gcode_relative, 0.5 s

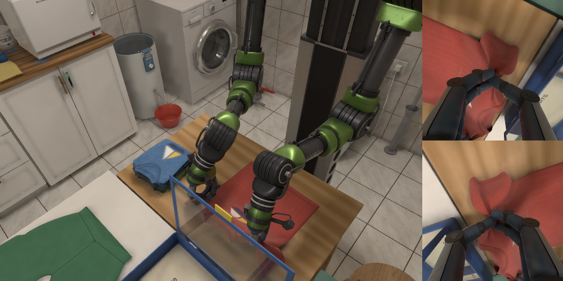R 584 -30 107, -1 0 -100, -96 26 1, 0, tips 0 -4 140, 12 6 144, -12 7 144. L 585 181 107, -1 0 -100, 97 25 -1, 0, tips 0 3 141, 12 -5 144, -12 -8 145. Base. Camera 955 408 909, -49 -52 -70, -68 73 -5

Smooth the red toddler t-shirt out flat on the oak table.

T1 G91 G1 X4.2 Y-8.5 Z38.5
T2 G91 G1 X4.4 Y-7.7 Z38.6
